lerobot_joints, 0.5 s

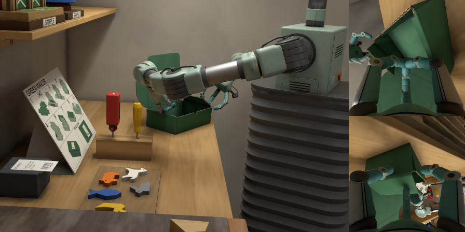R joints 71 62 -90 119 -115 43 111, 473 -173 949, 33 58 -74, -49 78 40, 64, tips 0 -41 143, 35 21 143, -34 19 142. L joints 69 23 -74 67 -92 80 89, 564 4 953, -13 -70 -70, 13 69 -71, 0, tips 0 5 131, 7 -6 133, -7 -6 133. Torso joints 427. Base. Camera -313 1636 1438, 45 -85 -27, -88 -48 5
{"right_j1.pos": 70.6, "right_j2.pos": 62.0, "right_j3.pos": -90.3, "right_j4.pos": 118.6, "right_j5.pos": -115.4, "right_j6.pos": 43.2, "right_j7.pos": 111.5, "right_grip.pos": 45, "right_thumb_x.pos": 0.0, "right_thumb_y.pos": -40.6, "right_thumb_z.pos": 143.2, "right_index_x.pos": 35.3, "right_index_y.pos": 20.5, "right_index_z.pos": 142.8, "right_middle_x.pos": -34.3, "right_middle_y.pos": 18.8, "right_middle_z.pos": 142.2, "left_j1.pos": 69.0, "left_j2.pos": 23.1, "left_j3.pos": -74.0, "left_j4.pos": 67.2, "left_j5.pos": -92.2, "left_j6.pos": 80.1, "left_j7.pos": 89.2, "left_grip.pos": 0, "left_thumb_x.pos": 0.0, "left_thumb_y.pos": 4.6, "left_thumb_z.pos": 131.1, "left_index_x.pos": 7.0, "left_index_y.pos": -5.9, "left_index_z.pos": 133.1, "left_middle_x.pos": -6.6, "left_middle_y.pos": -6.2, "left_middle_z.pos": 133.2, "t1.pos": 426.6, "forward.pos": 0.0, "left.pos": 0.0, "turn_left.pos": 0.0}

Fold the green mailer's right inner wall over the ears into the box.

{"right_j1.pos": 71.4, "right_j2.pos": 60.3, "right_j3.pos": -91.1, "right_j4.pos": 119.5, "right_j5.pos": -121.3, "right_j6.pos": 45.9, "right_j7.pos": 116.1, "right_grip.pos": 47, "right_thumb_x.pos": 0.0, "right_thumb_y.pos": -39.9, "right_thumb_z.pos": 142.4, "right_index_x.pos": 35.1, "right_index_y.pos": 20.0, "right_index_z.pos": 142.8, "right_middle_x.pos": -36.4, "right_middle_y.pos": 21.8, "right_middle_z.pos": 143.2, "left_j1.pos": 67.3, "left_j2.pos": 22.4, "left_j3.pos": -73.4, "left_j4.pos": 64.9, "left_j5.pos": -90.9, "left_j6.pos": 80.1, "left_j7.pos": 85.9, "left_grip.pos": 0, "left_thumb_x.pos": 0.0, "left_thumb_y.pos": 7.4, "left_thumb_z.pos": 131.2, "left_index_x.pos": 2.9, "left_index_y.pos": -3.8, "left_index_z.pos": 130.5, "left_middle_x.pos": -3.6, "left_middle_y.pos": -4.2, "left_middle_z.pos": 131.2, "t1.pos": 426.1, "forward.pos": 0.1, "left.pos": 0.0, "turn_left.pos": 0.0}
